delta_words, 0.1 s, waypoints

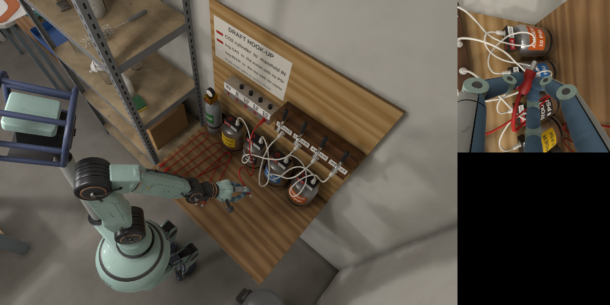R 67 1138 454, 80 56 21, -60 78 17, 6, tips 0 -23 145, 4 1 147, -5 2 147. Base. Camera 1444, 0 87 49, 100 0 0

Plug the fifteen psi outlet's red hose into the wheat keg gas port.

R right 28 up 23 away 42 tipaway 1 ccw 16 tipright 8 open 30t500528484i463480461m537480461 B500500500
